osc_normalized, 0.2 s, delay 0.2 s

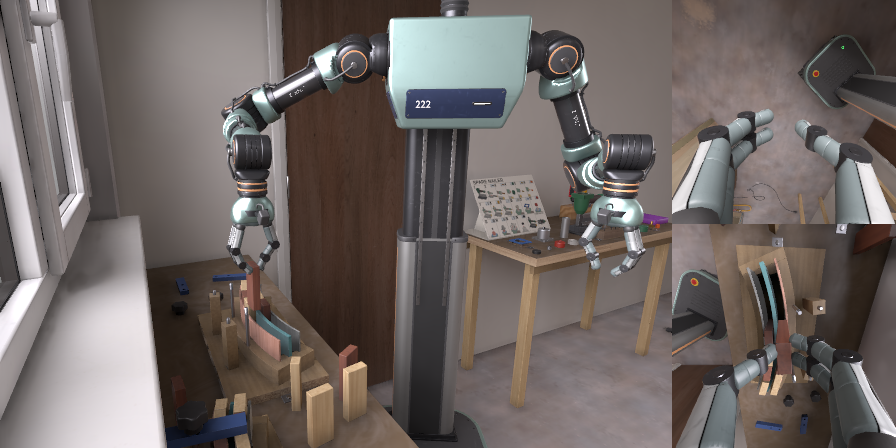R 349 -442 1021, 2 -3 -100, 56 -82 4, 11, tips 0 -15 145, 12 14 146, -12 14 146. L 305 298 1018, 0 0 -100, -75 -66 1, 23, tips 0 21 145, 12 -19 146, -12 -19 146. Base. Camera 1169 -206 1320, -97 -7 -25, -7 100 -1

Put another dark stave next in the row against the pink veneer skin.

[0.000, -0.004, -0.028, 0.000, 0.000, 0.000, 1.00, 0.000, 0.000, 0.000, 0.000, 0.000, 0.000, 0.000, 0.000, 0.000, 0.000, 0.000, 0.000, 0.000, 0.000, 0.000, 0.62, 0.000, 0.000, 0.000, 0.000, 0.000, 0.000, 0.000, 0.000, 0.000, 0.000, 0.000, 0.000]
